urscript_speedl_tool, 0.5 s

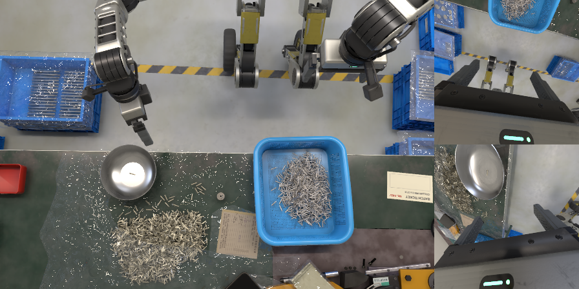R -186 883 234, 13 94 -32, -30 35 89, 110. L 247 719 290, 0 100 0, -100 0 1, 110. Camera 1022, 0 98 20, 100 0 0

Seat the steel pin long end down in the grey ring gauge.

speedl(in_tool([-0.018, -0.096, 0.046, -0.35, 0.17, 0.07]), a=5) # right
rq_move(0) # right
speedl(in_tool([0.000, 0.000, 0.000, 0.00, 0.00, 0.00]), a=5) # left
rq_move(0) # left
